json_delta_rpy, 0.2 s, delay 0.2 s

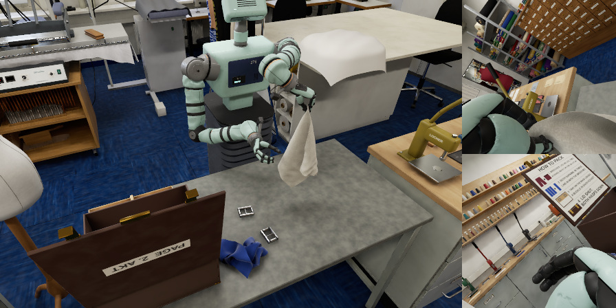R 527 -82 232, 83 55 -7, 55 -84 -1, 44, tips 12 11 104, 18 68 105, 4 68 105. L 558 11 423, -9 26 -96, -52 -84 -18, 0, tips 14 -41 104, 19 -45 106, 4 -33 101. Base. Camera 1308 -578 935, -74 30 -61, 38 92 -2

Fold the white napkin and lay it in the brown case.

{"right": {"position": {"x": 0.1, "y": 0.3, "z": 0.0}}, "left": {"position": {"x": 5.5, "y": 4.2, "z": -0.4}, "rotation": {"roll": -0.1, "pitch": 0.0, "yaw": -5.8}}}
